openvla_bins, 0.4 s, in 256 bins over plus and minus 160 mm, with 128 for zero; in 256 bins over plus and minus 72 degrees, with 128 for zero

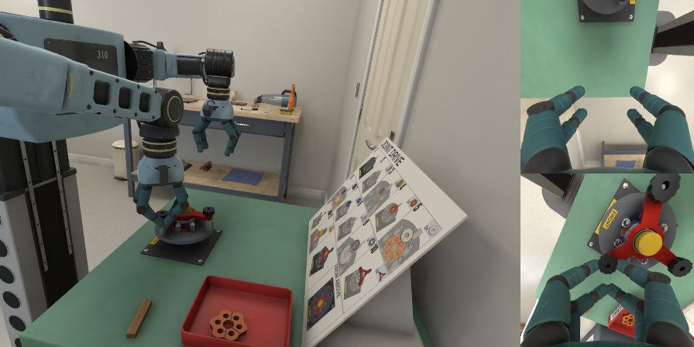R -196 89 604, -8 94 34, 92 -7 39, 19, tips 19 -17 131, 19 18 131, -19 5 126, -19 -5 126. L -122 -71 829, -9 94 34, -98 -15 16, 60, tips 18 38 131, 19 -38 131, -19 -38 131, -19 38 131. Base. Camera 403, 9 -94 -34

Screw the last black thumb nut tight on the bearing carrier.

118 127 129 122 195 153 9 128 128 128 128 128 128 128 128 128 128 128 128 128 128 128 128 128 128 137 128 128 128 128 128 128 128 128 128 128 128 128 128 128 128
